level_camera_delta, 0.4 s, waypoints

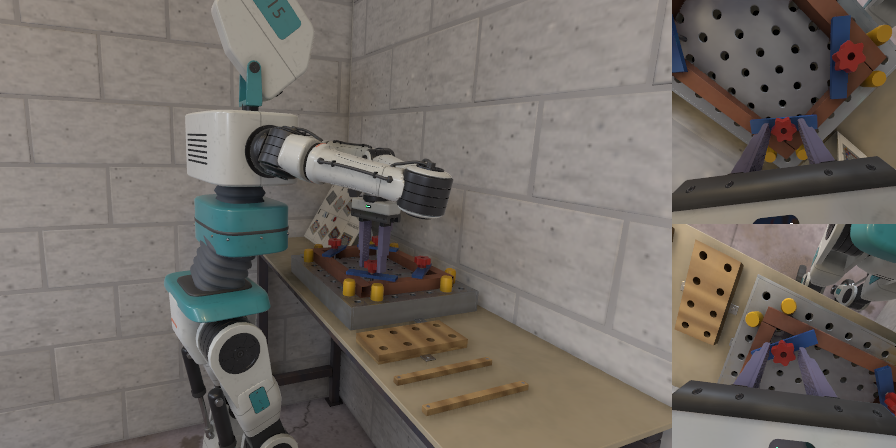R 104 308 1044, 0 100 0, -64 0 77, 52. L 145 308 1332, 0 100 -1, -95 0 32, 52. Base. Camera 424, 1 19 98, 100 -3 0

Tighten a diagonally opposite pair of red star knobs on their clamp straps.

R500500500500393500500 L500500500500402500500 B500500500
